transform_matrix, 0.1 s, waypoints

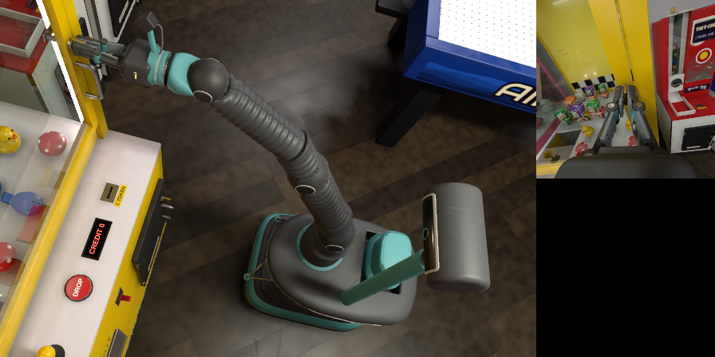R 748 20 1265, 100 0 -1, 0 -98 -20, 5. Camera 429 526 2012, -8 -42 -91, -96 -20 17
matrix: 0.007 0.001 1.000 0.748 -0.199 -0.980 0.002 0.020 0.980 -0.199 -0.006 1.265; gripper: 0.005

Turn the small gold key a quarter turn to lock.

matrix: -0.006 0.001 1.000 0.749 0.027 -1.000 0.002 0.020 1.000 0.027 0.006 1.266; gripper: 0.000
